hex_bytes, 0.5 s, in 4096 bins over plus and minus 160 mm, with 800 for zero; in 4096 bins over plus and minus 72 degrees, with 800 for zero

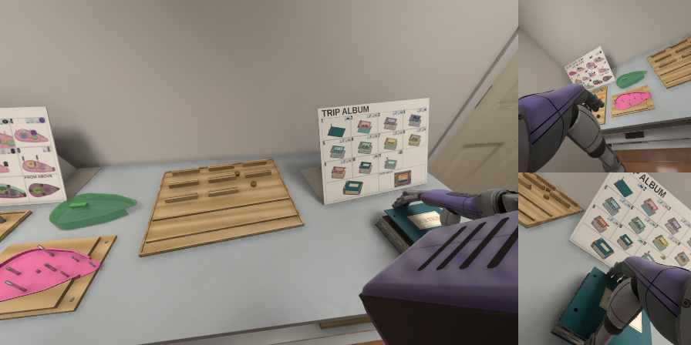R 399 386 270, -3 100 1, -23 -1 97, 96, tips 15 -17 120, 21 112 120, 4 112 122, -12 111 120. L -423 88 -107, 0 100 0, 49 0 -87, 96, tips 15 12 123, 21 -106 124, 4 -106 125, -13 -107 122. Base. Head -29 39. Camera 450, 0 63 78, 100 0 0

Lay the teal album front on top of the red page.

7FF7FF8318008017D6000800800800800800800800800800800800800800800800800800800000800800800800800800800800800800800800800800800800800
